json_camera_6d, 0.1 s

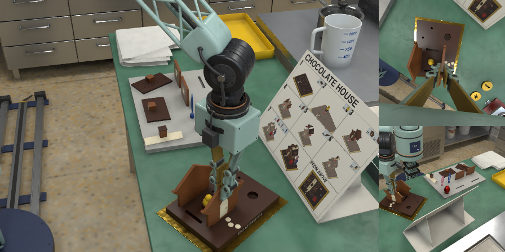R 81 151 1098, 1 80 61, 70 43 -57, 7. Camera 909, 0 -80 -61
{"arm": {"position": [0.081, 0.151, 1.098], "rotation": [0.712, -0.429, 0.557, 0.703, 0.428, -0.569], "gripper": 0.007}}

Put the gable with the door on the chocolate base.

{"arm": {"position": [0.081, 0.154, 1.100], "rotation": [0.712, -0.430, 0.556, 0.703, 0.427, -0.569], "gripper": 0.005}}
